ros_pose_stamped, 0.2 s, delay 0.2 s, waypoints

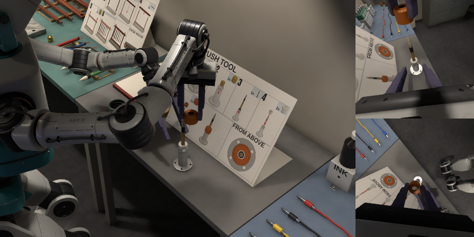R 511 -258 239, 0 -1 -100, -85 53 -1, 41. L 502 -173 103, 8 -71 -70, -100 -10 -2, 55. Camera 51 -1197 1075, 32 71 -63, 91 -41 0
right_pose: {position: {x: 0.5111, y: -0.2583, z: 0.2385}, orientation: {x: 0.483, y: -0.875, z: 0.005, w: 0.002}}
right_gripper: {position: 0.0407}
left_pose: {position: {x: 0.5018, y: -0.1728, z: 0.1031}, orientation: {x: 0.680, y: -0.622, z: 0.294, w: 0.256}}
left_gripper: {position: 0.0555}

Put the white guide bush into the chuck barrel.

right_pose: {position: {x: 0.5046, y: -0.2198, z: 0.2337}, orientation: {x: 0.481, y: -0.877, z: 0.003, w: 0.001}}
right_gripper: {position: 0.0308}
left_pose: {position: {x: 0.4954, y: -0.1794, z: 0.0597}, orientation: {x: 0.660, y: -0.510, z: 0.438, w: 0.337}}
left_gripper: {position: 0.0705}
